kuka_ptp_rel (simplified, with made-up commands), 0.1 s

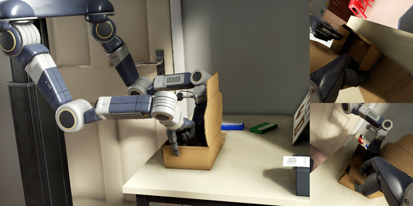R joints -7 40 -1 53 51 -95 -90, 508 1 69, -4 22 -97, -19 95 23, 33, tips 17 22 124, 21 71 126, 4 69 124, -10 40 67, -21 39 60. L joints 47 30 -51 78 51 -81 -90, 503 218 22, 25 15 -95, -6 99 14, 0, tips 17 -40 124, 21 -54 127, 3 -50 122, -10 -41 65, -22 -39 60. Torso joints 588. Base. Camera 1125 -1115 498, -52 83 -21, 85 51 -7

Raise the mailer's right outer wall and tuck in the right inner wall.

R: PTP_REL {A1 -0.74, A2 0.27, A3 -1.60, A4 0.78, A5 -2.75, A6 0.33, A7 2.03}
R: GRIP(15.9)
L: GRIP(0.2)
